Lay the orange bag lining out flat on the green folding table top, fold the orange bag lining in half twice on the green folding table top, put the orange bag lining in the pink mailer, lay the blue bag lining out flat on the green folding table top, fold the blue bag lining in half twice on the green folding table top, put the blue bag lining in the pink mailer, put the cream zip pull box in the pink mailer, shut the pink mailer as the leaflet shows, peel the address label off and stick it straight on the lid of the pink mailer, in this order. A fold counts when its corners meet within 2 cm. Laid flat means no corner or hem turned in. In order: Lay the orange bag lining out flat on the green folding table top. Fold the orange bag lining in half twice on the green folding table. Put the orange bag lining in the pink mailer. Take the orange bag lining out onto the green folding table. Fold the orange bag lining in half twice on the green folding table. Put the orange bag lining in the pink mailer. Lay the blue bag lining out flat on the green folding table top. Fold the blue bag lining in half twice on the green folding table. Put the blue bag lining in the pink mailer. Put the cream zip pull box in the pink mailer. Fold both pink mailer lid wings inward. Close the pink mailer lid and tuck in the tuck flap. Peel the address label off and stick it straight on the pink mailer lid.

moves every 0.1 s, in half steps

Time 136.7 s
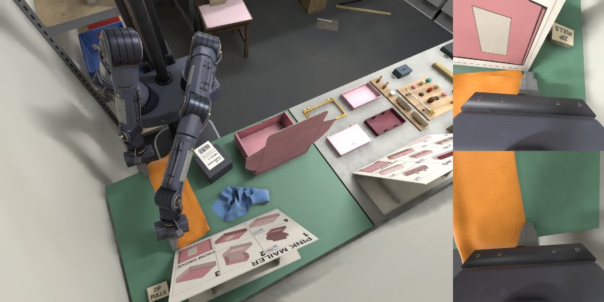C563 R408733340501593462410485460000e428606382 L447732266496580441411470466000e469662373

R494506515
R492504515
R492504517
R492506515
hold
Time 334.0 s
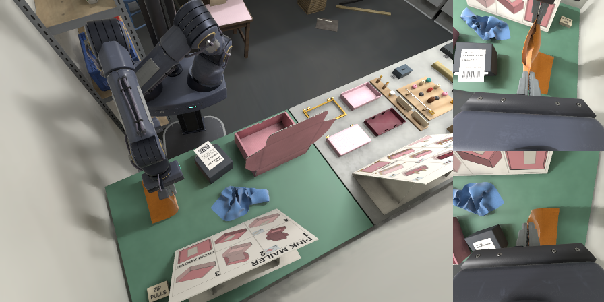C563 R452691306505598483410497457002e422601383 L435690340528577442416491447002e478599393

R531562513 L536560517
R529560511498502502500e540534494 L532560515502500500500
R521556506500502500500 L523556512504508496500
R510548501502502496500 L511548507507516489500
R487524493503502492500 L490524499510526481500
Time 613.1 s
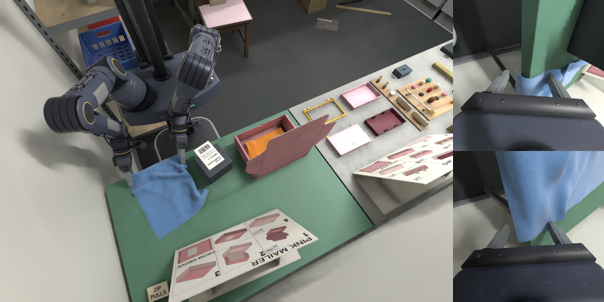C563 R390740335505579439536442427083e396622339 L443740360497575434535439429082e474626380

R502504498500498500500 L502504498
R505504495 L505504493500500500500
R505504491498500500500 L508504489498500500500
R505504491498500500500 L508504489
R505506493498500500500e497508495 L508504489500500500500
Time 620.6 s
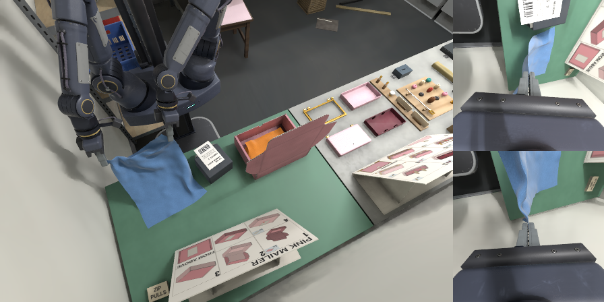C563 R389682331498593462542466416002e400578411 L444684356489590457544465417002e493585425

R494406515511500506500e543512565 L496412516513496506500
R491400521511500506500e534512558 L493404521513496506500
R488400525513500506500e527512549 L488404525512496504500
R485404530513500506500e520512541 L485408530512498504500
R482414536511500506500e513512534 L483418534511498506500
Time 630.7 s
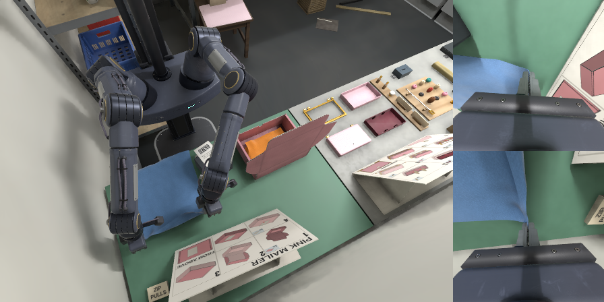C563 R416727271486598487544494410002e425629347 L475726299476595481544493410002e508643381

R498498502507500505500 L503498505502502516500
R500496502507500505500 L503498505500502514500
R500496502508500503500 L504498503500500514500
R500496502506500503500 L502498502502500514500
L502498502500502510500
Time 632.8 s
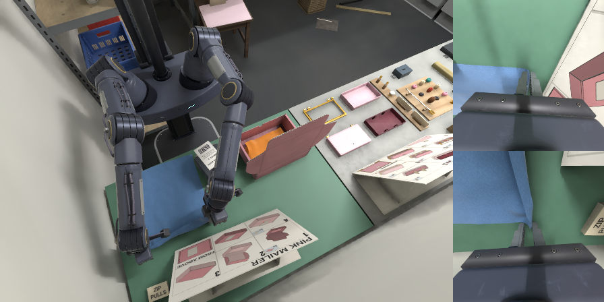C563 R420732264483598493544501410020e423644341 L480732292477595479543490410013e505653379

R503500496 L503498496
R503500494 L503498496
R505498491498500500500 L505498491496498497500
R508496485496500497500 L508498485
R509494483494500497500 L509494483494500497500
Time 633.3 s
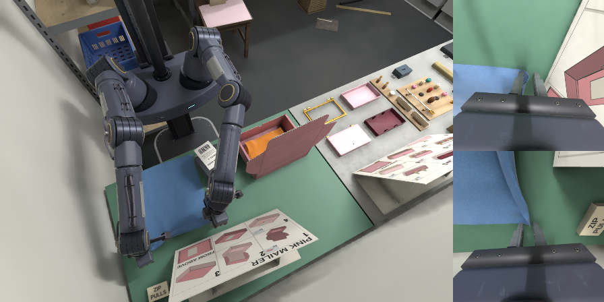C563 R421732261483598492544500410020e421647339 L481732289478595477543488411020e503654378

R508488485494500497500 L506488485494500497500
R507470497492500497500 L501468496493500493500
R503452509492500497500 L495450505496498489500
R502442514491500495500e516444525 L492442511496498487500e495442507
R500448514493500495500 L490448511496498489500
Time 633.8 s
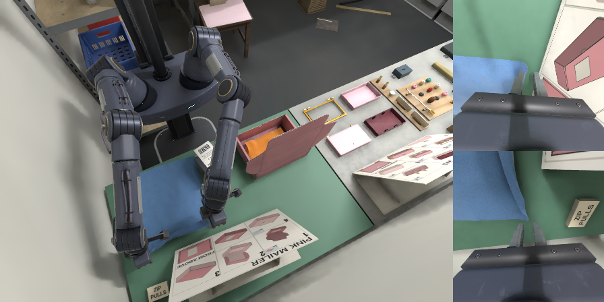C563 R423724260487598486544493411020e423639342 L481724288485595473543482412020e502647378

R499468510 L495468507
hold
hold
hold
R501492531496500499480 L493496507502484502530
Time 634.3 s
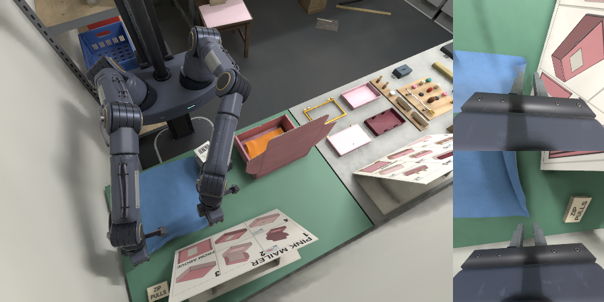C563 R423721261488598484544491411020e424635344 L480720288488595472543479412020e502643379

R503486563492500497500 L486494510503466507500
R504480592489500494500 L482490513505450509500
R503480600489500492500 L482490513504444511500
R505480604489498492500e513418573 L478492513506440513500
R502482606489500494500 L478492513506438513536
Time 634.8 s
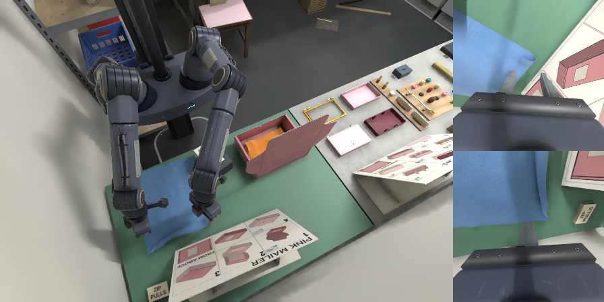C563 R424717282493597475544480412000e428613360 L476718291492596472577488437050e499637380

R502488607489500494500 L478492515504440511500
R504494610491500495500 L478494515500440510500
R503506614491500495500 L478498513497440510500e467470501
R503520612491500495500 L480502511495442507500
R505530614493500495500 L480504513493442505500
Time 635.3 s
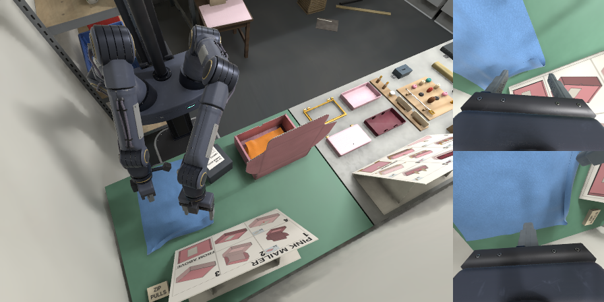C563 R425717310499594466542470415000e426598376 L470718294499595469599496485085e491630380

R505532612493500495500 L480504513491442503500
R506532610493500495500 L482504513491442503500
R504534610493498495500 L482506513491444503500
R504530592493498495500e491504480 L484504512493454503500
R503528571495500495500e498514475 L486504510495464503500
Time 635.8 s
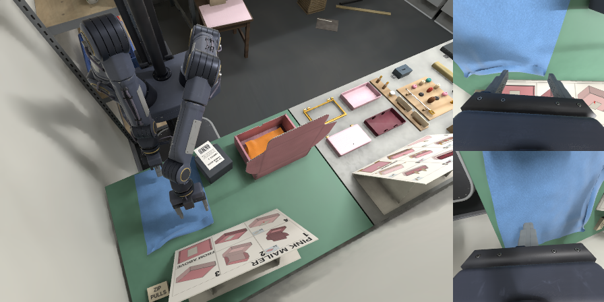C563 R426726337503591459541462418000e423596378 L465720296513593466594499534085e479625380

R502526543496500497500e506520473 L491506509498476502500
R501528520 L495506509
R501528508 L497504510
R497528504 L499502508498500500500
R487516504 L497502510
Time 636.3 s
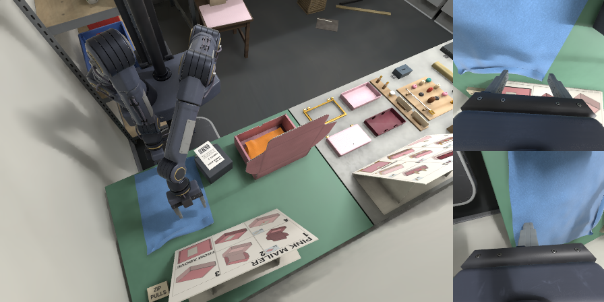C563 R426733343504590457541460418000e425602371 L464721298516593466590501544085e475624381

R478506509 L494504513498500500500
R470506510 L494506513
R466506511 L494504513498500500500
R468506511 L494504513496500497500
R468506513 L494504515
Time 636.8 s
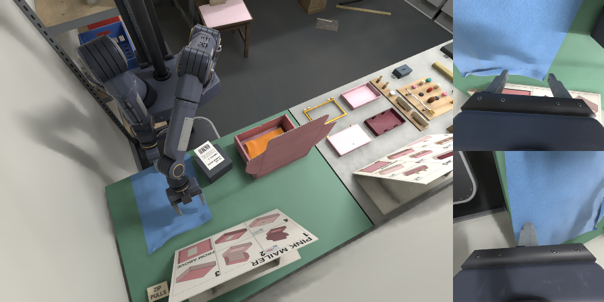C563 R420733345505590457541459418000e421602366 L463723301517592464590501544085e474622382

R468506513 L492504513
R470506512 L496502514498500500500
R479506507 L497500510
hold
hold
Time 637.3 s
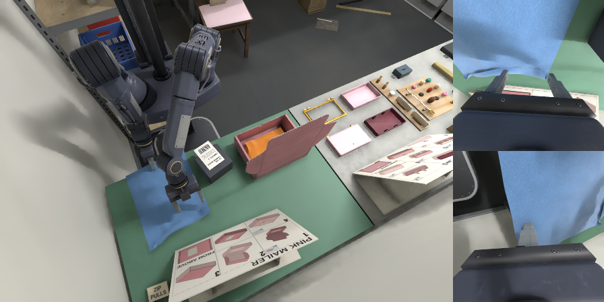C563 R415733347505590457541459418000e417602363 L461724303517591463590501544085e472620382

hold
R495504503 L483514495498500500505
L465528489496500497500e459528488
L461534488496500497500
L470530487496500497500
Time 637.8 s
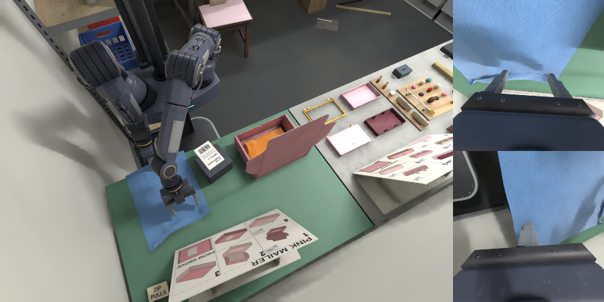C563 R415733347505590457541459418000e417602363 L455729301518591462590500544090e466625381

L488524488496500499500
L500520486
L513510478
R498502502 L518504472
L521498469
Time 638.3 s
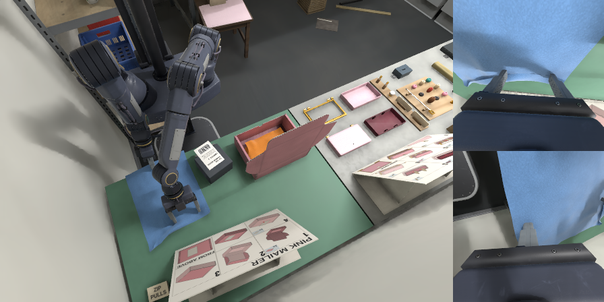C563 R415733347505590457541459418000e417602363 L457733295518590460590501544090e466631378

L521498469
L523496467
L521498467
L521500467
L521500469
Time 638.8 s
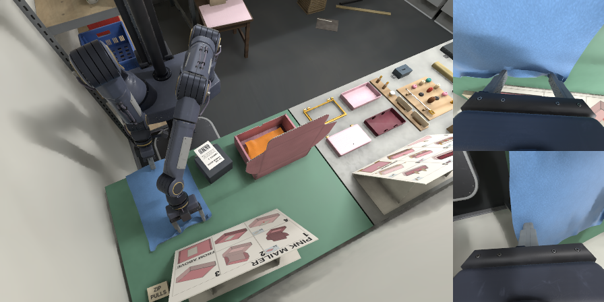C563 R415733347505590457541459418000e417602363 L462733286518590461590501544089e470639375

L523498469
L521496471
L515488478
L508474487
L490460502500500500500
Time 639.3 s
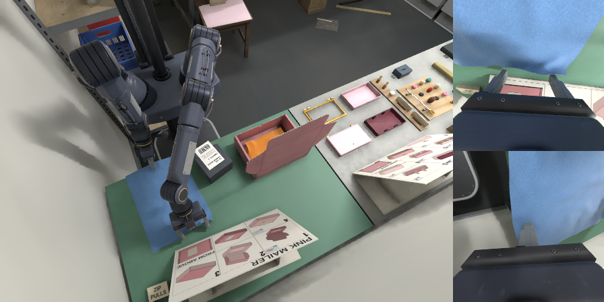C563 R415733347505590457541460418000e417602363 L466730280518590461590501544090e472646373

L476452515502500500500
L466450523504500501500
L466454523504500503500e486462510
L478472515504500503500e487480506
L491488507502500500500
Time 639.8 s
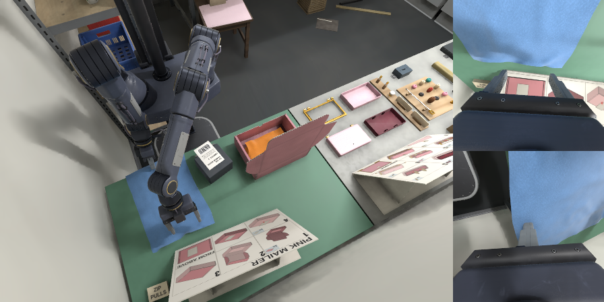C563 R415733347505590457541459418000e417602363 L459720284517591463590501544090e470636376

hold
hold
R496494501 L502490529502514498492
R494484499 L504482557503530494500
R492472499 L506472584505542493500
